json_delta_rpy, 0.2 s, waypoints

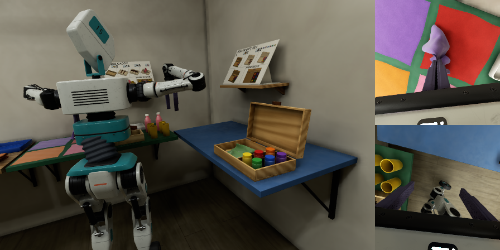R 232 -402 1048, 0 0 -100, -93 -36 0, 126. L 564 377 920, 10 9 -99, 68 -73 0, 3. Base. Camera -1066 -373 1234, 97 -9 -23, -11 -99 -8

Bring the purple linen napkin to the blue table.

{"right": {"position": {"x": 0.7, "y": 0.6, "z": -0.1}, "rotation": {"roll": 0.5, "pitch": 0.2, "yaw": 0.1}}, "left": {"position": {"x": -0.8, "y": -0.9, "z": 18.0}, "rotation": {"roll": -0.1, "pitch": -0.1, "yaw": 0.0}, "grip": 0.04}, "base": {"forward": 0.2, "left": 0.0, "turn_left": 0.0}}
